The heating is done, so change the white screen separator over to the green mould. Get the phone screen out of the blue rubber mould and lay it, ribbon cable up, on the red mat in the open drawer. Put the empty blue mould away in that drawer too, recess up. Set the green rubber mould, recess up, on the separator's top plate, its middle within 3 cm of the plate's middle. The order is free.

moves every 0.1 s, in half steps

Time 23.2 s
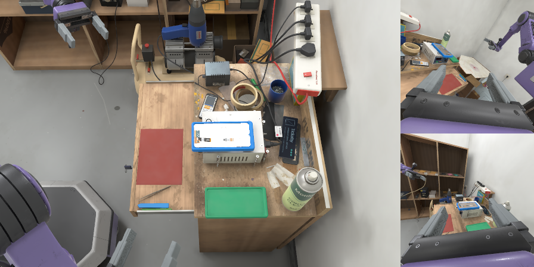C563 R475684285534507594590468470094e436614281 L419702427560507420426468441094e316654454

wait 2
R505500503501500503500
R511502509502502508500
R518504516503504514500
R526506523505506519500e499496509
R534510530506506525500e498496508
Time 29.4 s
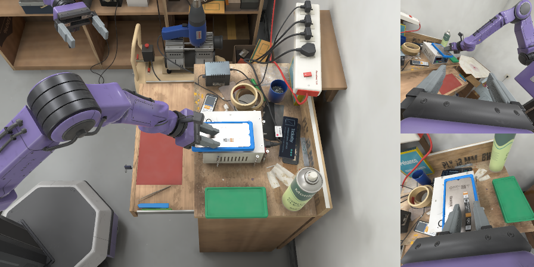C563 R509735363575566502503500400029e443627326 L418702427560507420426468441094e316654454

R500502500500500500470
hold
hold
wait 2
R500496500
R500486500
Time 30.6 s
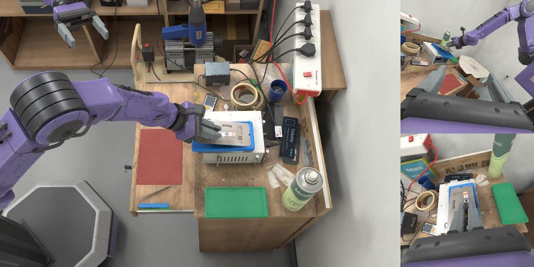C563 R510723363575566502503500400011e440620321 L419702427560507420426467441094e316654454

R512380500
R511376502
R509376501
R502384504500496500500e456456457
R495396509500492500500
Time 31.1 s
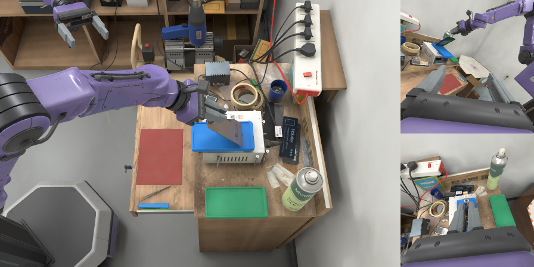C563 R512701363575566502503500400011e430608312 L419702427560507420426467441094e316654454

R478418517500484500500
R462440528500478500500
R444468539500468500500
R432488547500460500500
R423502554500456500500
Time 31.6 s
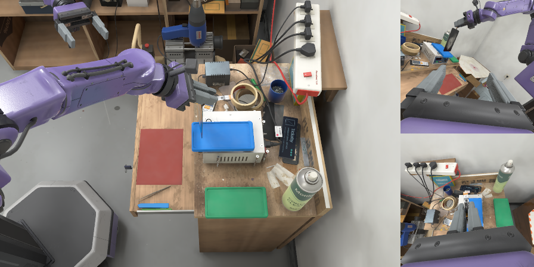C563 R506687368574566513518500402011e424603304 L419702427560507420426467441094e316654454

R417506555500454500500e486490477
R417512555500454500500e490494478
R419516554500452500500e499498478
R429532548502452501500e519510476
R440548541502452501500e542522474
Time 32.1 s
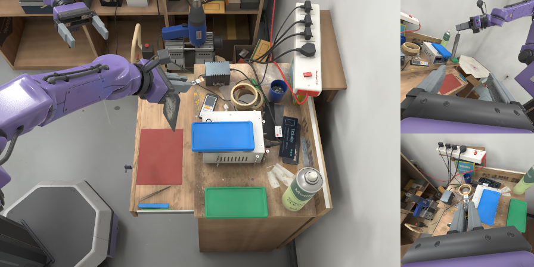C563 R487690380565565539551500414011e423602299 L418702427560507420426468441094e316654454

R454572533502452501500e570544470
R466588526500452500500e590566463
R473602521500452500500e603586462
R478608517500454500500e603600462
R482612515502454501500e595608462
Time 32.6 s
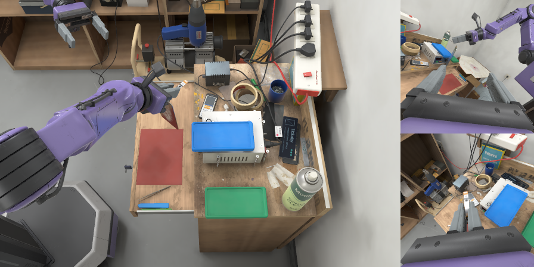C563 R480707386548566558577500436011e440615293 L419702427560507420426467441094e316654454

R483612513502454501500
R484602511502456501500
R485592510500462500500
R487570506500472500500
R491550504500480500500
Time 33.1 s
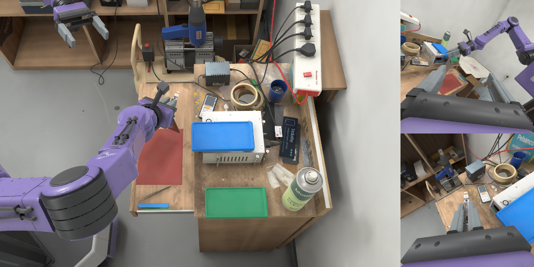C563 R476727389529566569592500461011e454635289 L419702427560507420426467441094e316654454

R496528500
hold
R500504500500498500500
hold
hold
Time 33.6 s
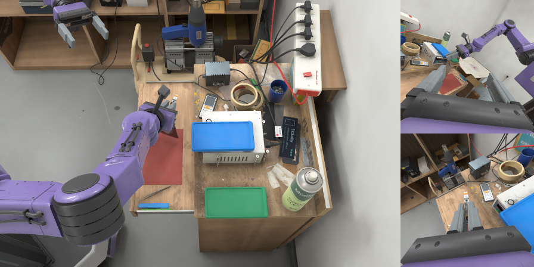C563 R475731389526566571594500466011e455639288 L419702427560507420426467441094e316654454

hold
hold
hold
hold
hold
R499506497
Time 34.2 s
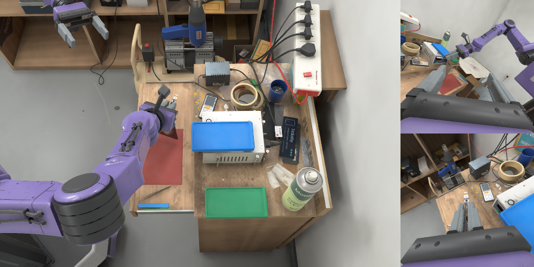C563 R475731389525566571594500466011e455639288 L419702427560507420426467441094e316654454

R498514492
R494526482
R489536472
R484540457
R479542445
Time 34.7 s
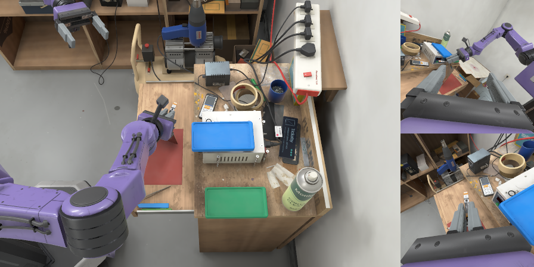C563 R474737384526566571594500466011e456644284 L419702427560507420426467441094e316654454

R476546436
R475554433
R475566433
R476578439
R478588447
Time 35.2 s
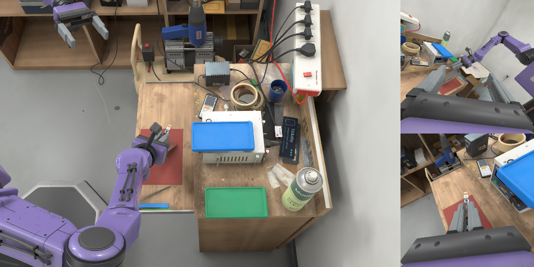C563 R469748372526566571594500466011e455656270 L419702427560507420426467441094e316654454

R483594455
R488594462
R491592469
R492584479
R494574487
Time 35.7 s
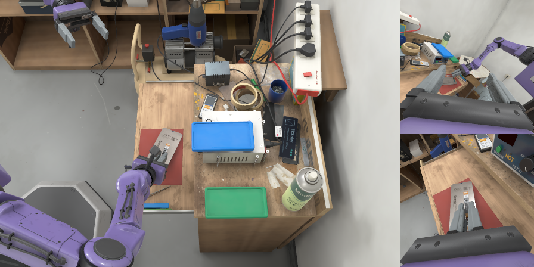C563 R467769364526566571594500466011e455669268 L419702427560507420426467441094e316654454

R495558492
R498546496
R495544490
R492542486
hold
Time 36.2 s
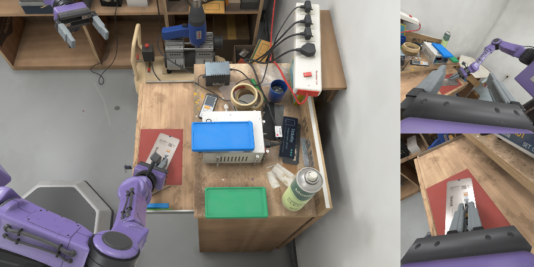C563 R466777363525565571594500466011e456675272 L419702427560507420426467441094e316654454

R500504500500500500500
hold
hold
hold
hold
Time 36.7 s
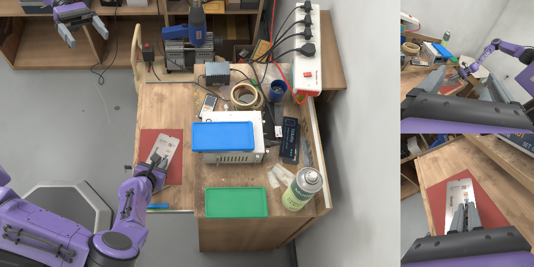C563 R466777363526565571594500466011e456675272 L419702427560507420426468441094e317654454

R500502500500500500515
hold
hold
R500500500
R498494499498500499540
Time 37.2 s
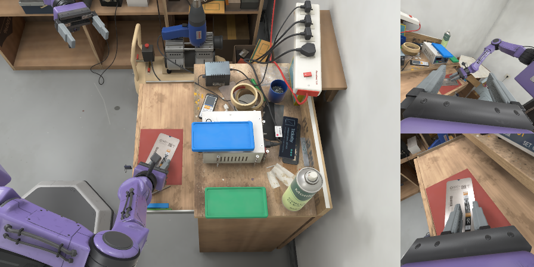C563 R466778363526565571594500466040e456676272 L419702427560507420426467441094e316654454

R498486499500500500540
R502470501500502500539
R506454501500508500500e498468485
R510436503500514500500
R514420504500524500500
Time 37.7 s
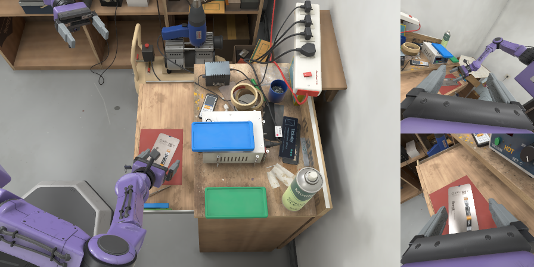C563 R467769363529565570592500461094e456671270 L419702427560507420426467441094e316654454

R516412505500532500500
R519408507500540500500
R520408505500544500500
R523408505500546500500
R521410504500546500500
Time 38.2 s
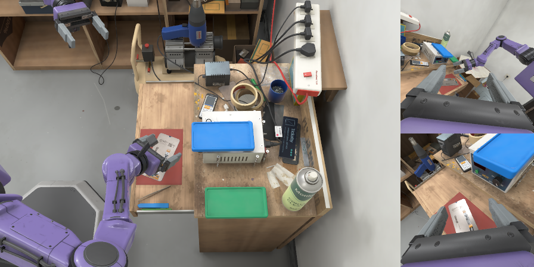C563 R471750365548565559578500437094e454664266 L419702427560507420426467441094e317654454

R523408505500546500500
R523408505500546500500
R524410503499548497500
R531418503499548497500
R544430505499548497500
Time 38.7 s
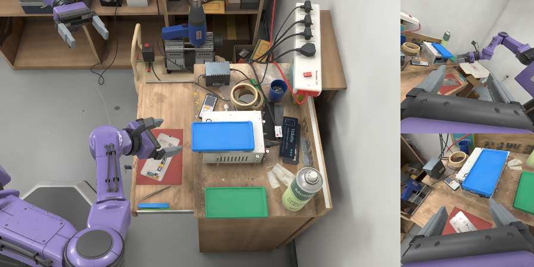C563 R476732365565565540553500415094e455657270 L419702427560507420426467441094e317654454

R562448505500546500500
R580468506500546500500
R595484506500546500500
R604496507500548500500
R602500505500544500500
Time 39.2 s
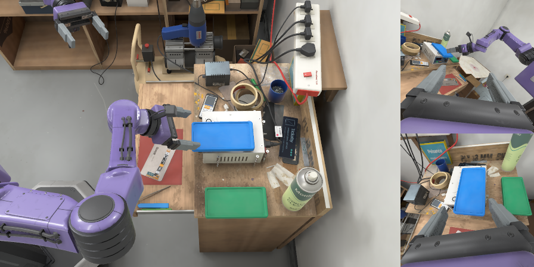C563 R494727367574565517522500402094e458651283 L419702427560507420426467441094e316654454

R593502505501540498500
R578500503501532498500
R557502502500524500500
R535500500500516500500
R516500500
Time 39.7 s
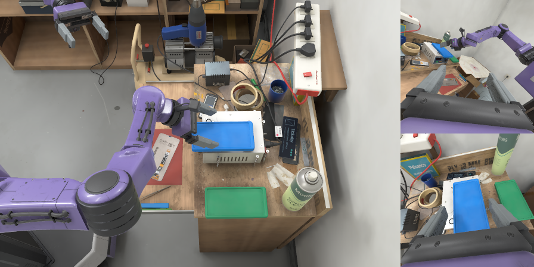C563 R508728367576565502502500400094e460650293 L419702427560507420426467441094e316654454

hold
hold
hold
R507504500
R514508499
R523516500
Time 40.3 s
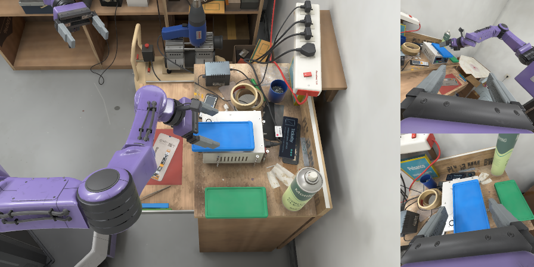C563 R509728367576565501502500400094e460651294 L419702427560507420426467441094e316654454

R531522500
R533526499
R531528500
R523526500
R514526499
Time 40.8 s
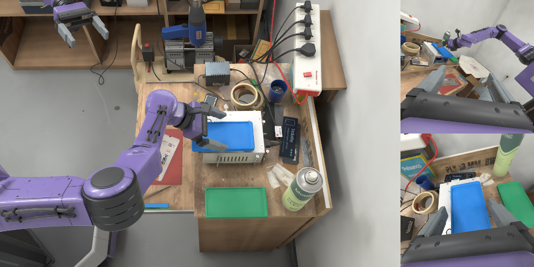C563 R515733367576565501502500400094e460654296 L419702427560507420426467441094e316654454

R506526501
R502526501
R500520500
R501514498
R501508498
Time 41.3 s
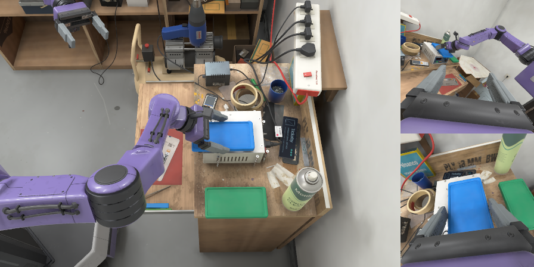C563 R516738368576565501502500400094e461656298 L419702427560507420426467441094e316654454

R500504500
hold
hold
hold
R500500500500500500460
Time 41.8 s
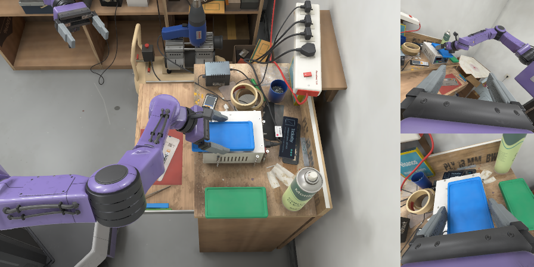C563 R516739368576565501502500400094e461657298 L419702427560507420426467441094e316654454

R500500500500500500460
R500500500500500500490
R500500500500500500490
R500498500500500500490
R498492499500500500490
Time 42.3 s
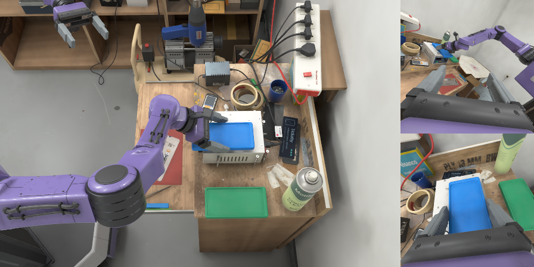C563 R516739368576565501502500400085e461657298 L419702427560507420426467441094e316654454

R496484500
R488472504
R476464513
R456462527500498500500
R436468541500496500500
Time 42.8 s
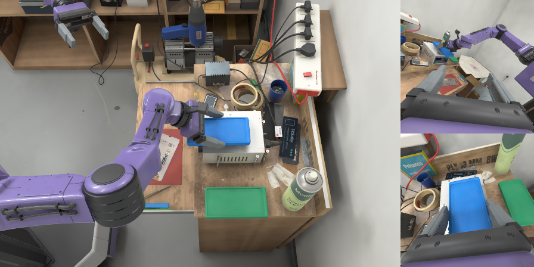C563 R512733370576565502502500400085e460654298 L419702427560507420426467441094e316654454

R416478557500494500500
R400488568500494500500
R392494577500494500500
R387498579500494500500
R386502581500494500500
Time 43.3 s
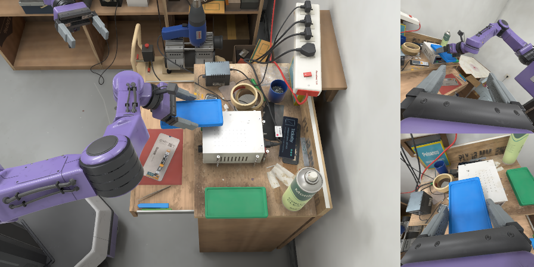C563 R491731384576565505506500400085e459650310 L419702427560507420426467441094e317654454

R387504579500492500500
R395516577
R407530572500494500500
R425554567
R441576563
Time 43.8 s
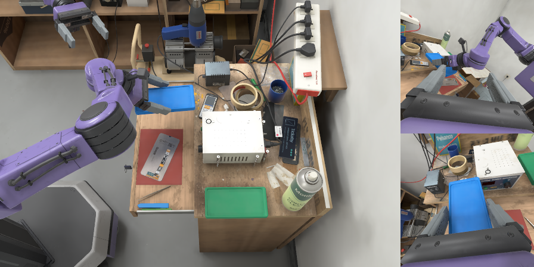C563 R471737399576565507510500400085e453653329 L419702427560507420426467441094e316654454

R457598556
R469612551501498498500
R480618541
R490616532
R499606521
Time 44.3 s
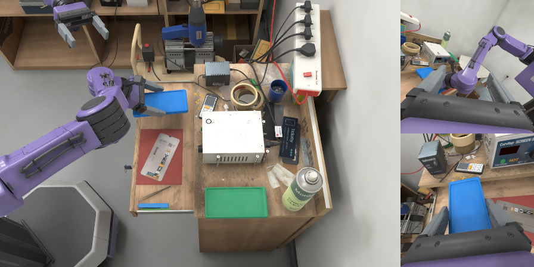C563 R466760409576564508510500401085e446670343 L419702427560507420426467441094e316654454

R507592511
R510568503
R510548499
hold
R503512499
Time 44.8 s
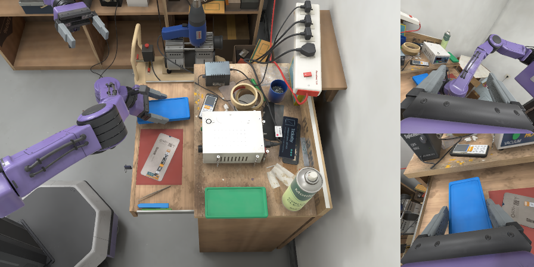C563 R467772410576564508511500401085e442681345 L419702427560507420426467441094e316654454

hold
hold
hold
R504502498
R510506499
R516512500
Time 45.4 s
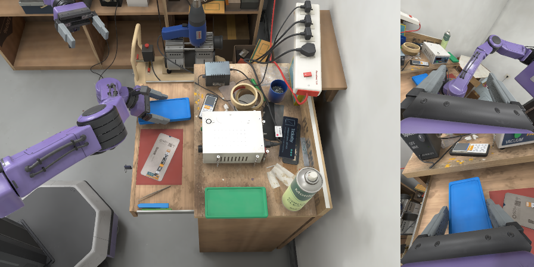C563 R468773410576564508511500401085e442682345 L419702427560507420426467441094e316654454

R520518502
R518522501
R515520502
R509516501
R504510500
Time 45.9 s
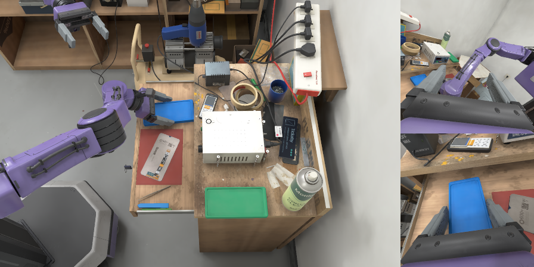C563 R471778411576564508511500401085e441686345 L419702427560507420426467441094e316654454

hold
hold
hold
R501504498500500500510
hold
hold
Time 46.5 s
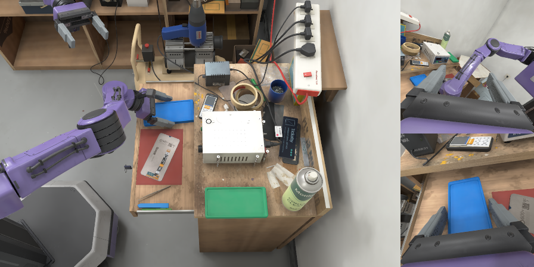C563 R472778410576564508511500401094e441686345 L419702427560507420426467441094e316654454

hold
R498498499
R498492499
R500482500
R500464500
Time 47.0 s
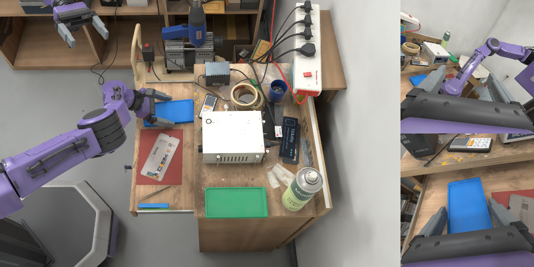C563 R471777410576564508511500401094e441686345 L419702427560507420426467441094e316654454

R500448496
R500436484
R502434466500502500500
R504438439500504500500
R505444414500506500500
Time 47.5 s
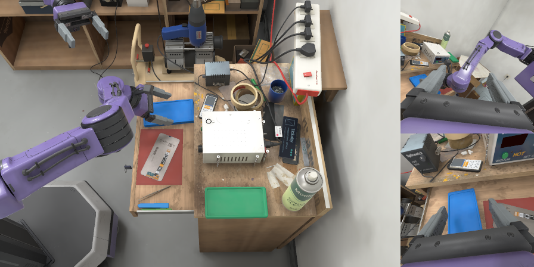C563 R472765404576564508510500401094e447675340 L419702427560507420426467441094e316654454

R505452391499506502500
R505458377499506502500
R505462368499508502500
R506464366500508500500
R506464366500508500500
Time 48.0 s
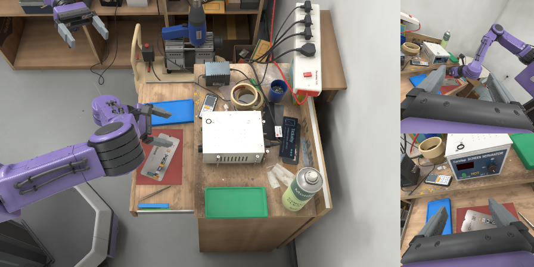C563 R473757381576565505507501400094e457663323 L419702427560507420426467441094e317654454

R508466367498508499500
R515468367
R522474366498506499500e509462384
R533478368e501470370
R541484370500504500500e491478364
